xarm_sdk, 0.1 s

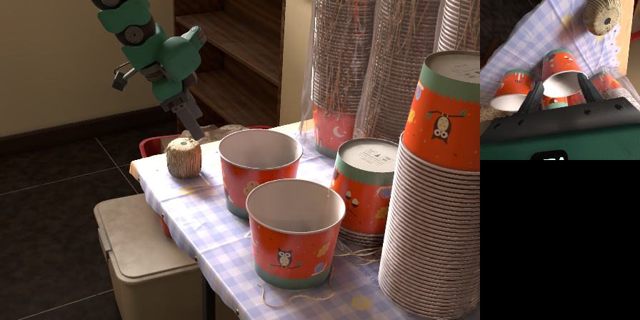R 511 -87 187, 46 -12 -88, 39 92 8, 66. Camera 70 -1040 689, 43 76 -49, 88 -48 2
arm.set_servo_cartesian([510.6, -87.4, 186.9, 174.7, 27.9, 154.8])
arm.set_gripper_position(512)

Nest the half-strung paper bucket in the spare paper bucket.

arm.set_servo_cartesian([504.2, -145.2, 188.0, 172.3, 31.3, 145.3])
arm.set_gripper_position(493)
